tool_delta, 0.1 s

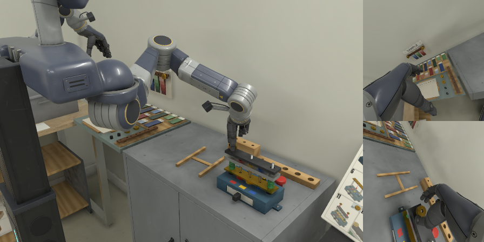R 167 494 928, 0 100 0, 12 0 99, 43, tips 15 17 124, 24 76 125, 7 76 125, -10 40 66, -22 40 59. L -351 252 1256, 0 100 -1, -54 0 -84, 96, tips 15 12 123, 21 -106 124, 4 -106 125, -13 -107 122, -28 -104 102. Base. Camera 1555, -1 40 92, 100 2 0

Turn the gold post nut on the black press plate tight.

R508506500500500500488t500500500i500500500m500500500r500500500l501499501 L500500500 B500500500
